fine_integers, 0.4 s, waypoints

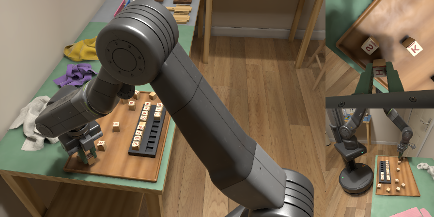R 544 243 847, 0 -1 -100, 10 -100 1, 21. Base. Camera -50 338 1552, 61 -39 -69, -58 -82 -5
54372,24309,84741,31316,1529,2,2073,0,0,0

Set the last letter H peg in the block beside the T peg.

54538,19911,88272,31328,-923,-13,0,-30,16,0
